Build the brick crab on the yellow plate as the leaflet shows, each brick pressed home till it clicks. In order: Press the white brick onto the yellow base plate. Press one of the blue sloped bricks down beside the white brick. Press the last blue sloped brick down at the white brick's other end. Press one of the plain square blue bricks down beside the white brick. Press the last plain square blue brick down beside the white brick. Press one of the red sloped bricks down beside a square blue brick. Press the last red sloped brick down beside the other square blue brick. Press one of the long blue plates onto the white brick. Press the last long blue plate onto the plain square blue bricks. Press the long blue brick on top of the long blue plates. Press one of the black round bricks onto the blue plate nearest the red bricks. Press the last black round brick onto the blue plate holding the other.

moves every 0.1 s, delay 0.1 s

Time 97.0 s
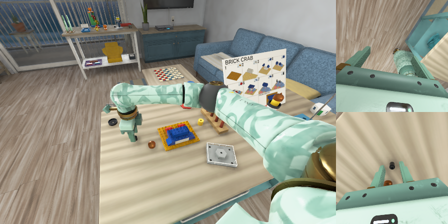C542 R462620340500600500498500600038e534559333 L361557261500600499582500557110e374527195

R500505499
hold
hold
R501490499500502500500
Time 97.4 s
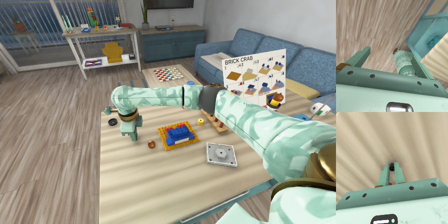C542 R462622340500600500498500600014e534561332 L361557261500600499582500557110e374528195

R503475500500505500500
R511462502500513500500
R523458504499521500500
R535466507499527500500
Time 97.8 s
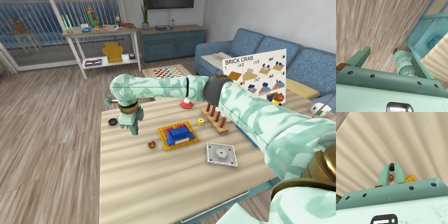C542 R465610341500600501513499599014e536555334 L361557261500600499582500557110e374527195

R543477509499530500500
R546486510499532500500
R548493510499533499500
R550498510500532499500
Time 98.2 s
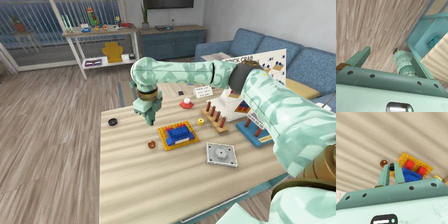C542 R483601345499600500556500583014e554546337 L361557261500600499582500557110e374527195

R551500510500532499500
R551502510499530500500
R549505510499526500500
R537511508500519500500
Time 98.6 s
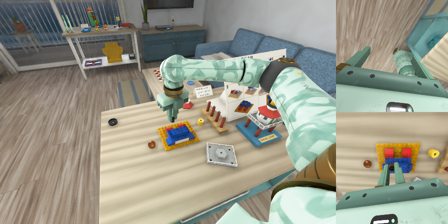C542 R506602350500600500587500549014e574543334 L361557261500600499582500557110e374527195

R523514505500512499500
R510510502500506499500
R503503500
hold
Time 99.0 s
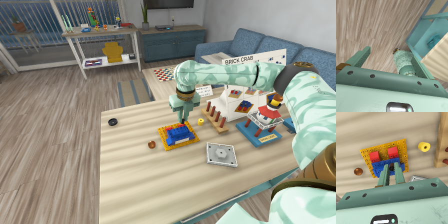C542 R514606352500600500594500534014e583544330 L361557261500600499582500557110e374527195

hold
R500488500
R498476502
R489470512
R478472524501500501500
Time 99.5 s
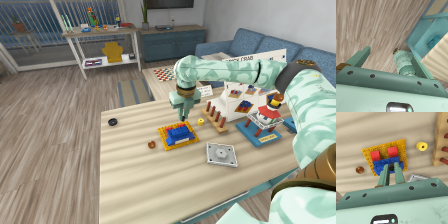C542 R514601352500600500594500534014e583542330 L361557261500600499582500557110e374527195

R470483534502500501500
R467496539
R468513537502500501500
R472528532503500501500
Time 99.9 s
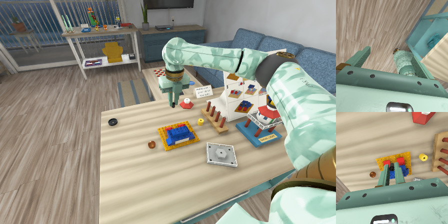C542 R502594366500600500594500534014e568540335 L361557261500600499582500557110e374527195

R481541523504500501500
R489548514
R496542506
R499531502
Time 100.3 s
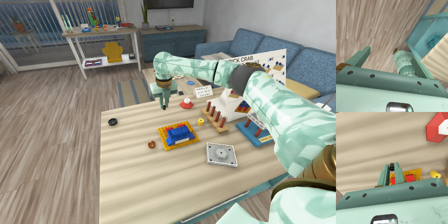C542 R493610377499600504594500534014e555549337 L361557261500600499582500557110e374527195

R500520500
R500511499501500500500
R500505499
R501502500500500500524
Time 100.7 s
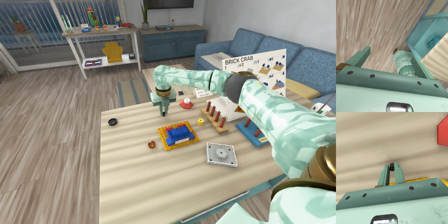C542 R492620377499600505594500534014e553554336 L361557261500600499582500557110e374527195

hold
hold
hold
R500499499
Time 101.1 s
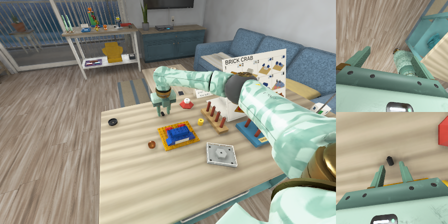C542 R492620377499600505594500534038e553554336 L361557261500600499582500557110e374527195

R500494499499500500500
R500488499498500499500
R500485499497500499500
R501487499497500499500
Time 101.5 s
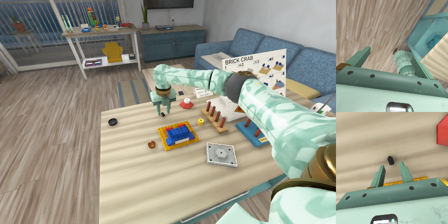C542 R492618377499600503594500534038e553553336 L361557261500600499582500557110e374527195

R501492500
R500497500499500500500
hold
hold
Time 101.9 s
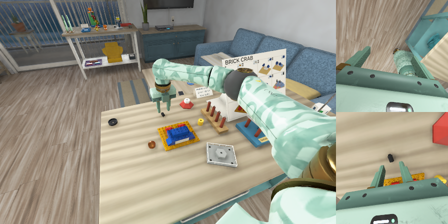C542 R492614377500600500594500534038e552551336 L361557261500600499582500557110e374527195

R500495501500505500500
R500492502500509500500
R500498502500510500500
R500505501500508500500
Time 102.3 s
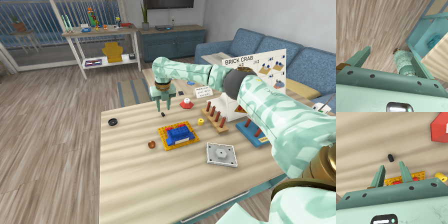C542 R492613378500600500596500528038e551550337 L361557261500600499582500557110e374527195

R500505500500505500500
hold
hold
R499508502501486500500
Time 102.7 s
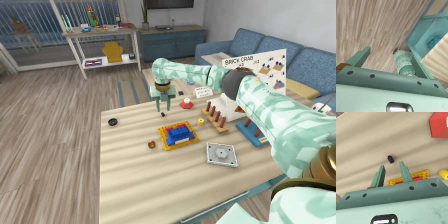C542 R492614378500600500598500520038e551551336 L361557261500600499582500557110e374527195

R498517504500475500500
R499521503500483500500
R500519500500494500462
R500512500
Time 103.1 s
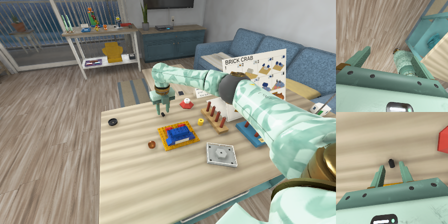C542 R491621379500600500591500542038e548555336 L361557261500600499582500557110e374527195

R500506500
hold
hold
hold
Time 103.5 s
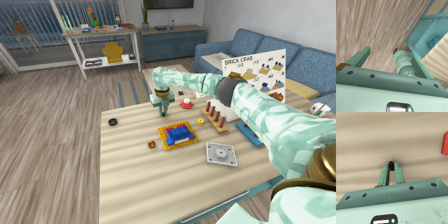C542 R491623380500600500590500543015e547556336 L361557261500600499582500557110e374528196

hold
R499500499501501500500
R499495499501501501500
R499484499
R499474498500501500500
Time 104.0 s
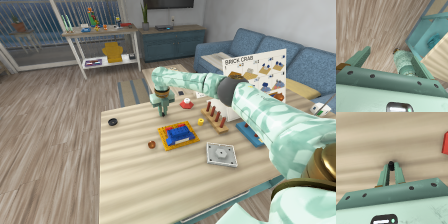C542 R491623379500600500591500542015e548556335 L361557261500600499582500557110e374527195

R492481489500506500500
R483493480500513500500
R475499472500522500500
R470499466500529500500
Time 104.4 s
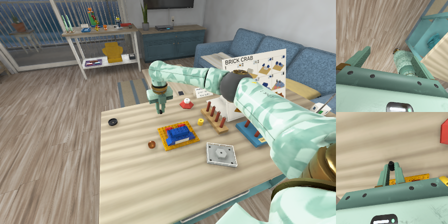C542 R487616375500600501594500533015e549552336 L361557261500600499582500557110e374527195

R469499464500533501500
R470499464499536501500
R470499465499537501500e480490499
R470500465500536501500
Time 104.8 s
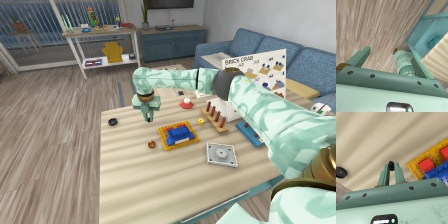C542 R474615359500600501599500484015e542550336 L361557261500600499582500557110e374527195

R469502463500534501500
R470506465499530501500
R480514477499521501500
R492521490500512500500
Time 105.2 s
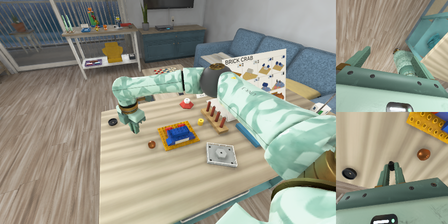C542 R461617343500600501578500438015e531547334 L361557261500600499582500557110e374527195

R498519497500506500500
R500511500
R501507500
R501508500500500500523
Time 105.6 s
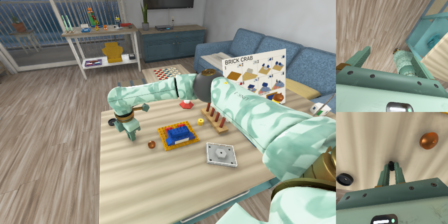C542 R458623341500600501570500429015e528550333 L361557261500600499582500557110e374527195

hold
hold
hold
R500500501
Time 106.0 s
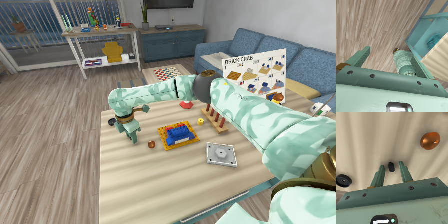C542 R458625341500600500570500429038e528551333 L361557261500600499582500557110e374527195

R500493500
R500484500
R501479500500499501500
R501479500498500503500
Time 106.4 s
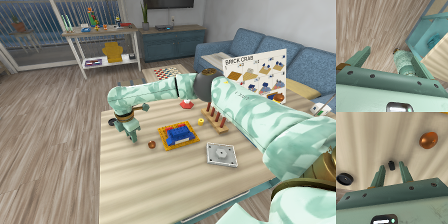C542 R458622341500600500570500429038e529549333 L361557261500600499582500557110e374527195

R503481502489500512500
R506483505479499521500
R510487508474499526500
R511492509473500527500
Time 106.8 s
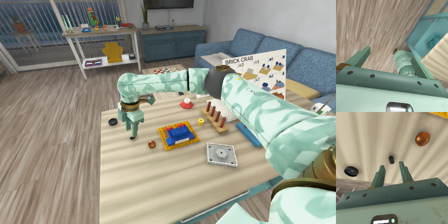C542 R460613342483597484571500429038e539550336 L361557261500600499582500557110e374527195

R510497510474500527500
R510501510476499526500
R507507506482500520500
R502511501489500512500e496525491
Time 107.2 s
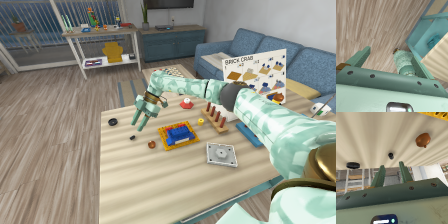C542 R464611346450570450571501429038e551562334 L361557261500600499582500557110e374527195

R500508499495500505500
hold
hold
R496506496500500499500e495507497
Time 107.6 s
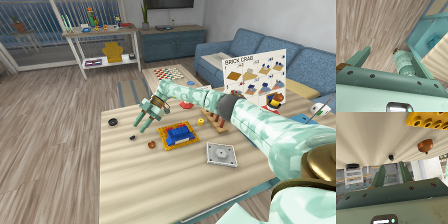C542 R464615347442559443570501429038e550569332 L361557261500600499582500557110e374528195

R491513492e490512495
R489514489499500499500e490511495
R489512488
R491510490
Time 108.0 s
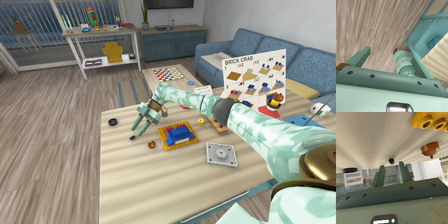C542 R461619344443559443571499429038e547573330 L361557261500600499582500557110e374528195

R493507492
R496504496
hold
hold
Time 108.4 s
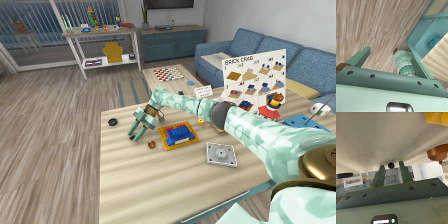C542 R458623340443559443571499429038e545575329 L361557261500600499582500557110e374528195

R501499499500500500462
hold
hold
hold
